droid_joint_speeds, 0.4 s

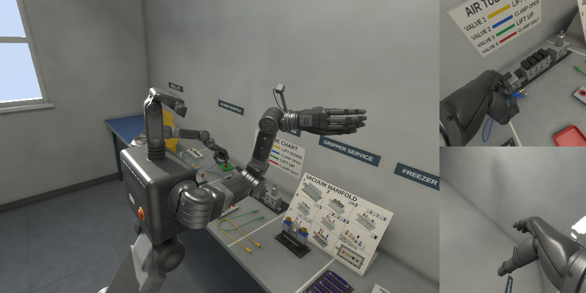R joints 75 -15 12 117 -72 -66 68, 416 -408 729, 86 -50 11, -51 -83 21, 96, tips 15 -12 123, 21 106 124, 4 106 125, -13 107 122, -28 104 102. L joints 83 61 -96 76 110 -40 -3, 563 351 171, -7 -30 -95, -98 22 0, 0, tips 18 -36 106, 19 -56 107, 7 -45 63, -10 -43 56, -22 -42 51. Torso joints 366. Base. Camera -299 -735 924, 56 72 -41, 80 -60 3

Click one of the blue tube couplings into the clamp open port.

[0.00, 0.00, 0.00, 0.00, 0.00, 0.00, 0.00, 0.00, 0.000, 0.000, 0.000, 0.000, 0.000, 0.000, 0.000, 0.000, 0.000, 0.000, 0.000, 0.000, 0.000, 0.000, 0.000, 0.45, 0.10, 0.03, 0.04, 0.09, -0.41, 0.22, 1.00, 0.000, 0.000, 0.000, -0.001, 0.000, 0.003, 0.000, 0.000, 0.000, 0.000, 0.000, 0.000, 0.000, 0.000, 0.000, 0.001, 0.000, 0.000, 0.000]
